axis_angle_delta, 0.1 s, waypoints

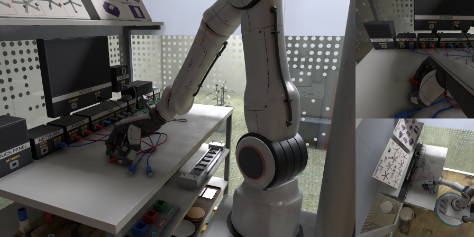R 544 -90 -2, 19 51 -84, 94 -35 0, 8, tips 25 45 154, 25 87 156, 9 62 105, -14 57 94, -30 55 84. Base. Camera -1 608 415, 40 -87 -30, -91 -42 -1

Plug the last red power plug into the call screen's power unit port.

position: -0.1 0.0 -0.4; rotation: -0.36 0.91 -0.20 0.2; gripper: 0.2; thumb: -0.1 0.4 0.1; index: 0.0 -0.4 0.1; middle: 0.0 0.0 0.0; ring: 0.0 0.0 -0.1; little: 0.0 0.0 0.0
base: 0.0 0.0 0.0
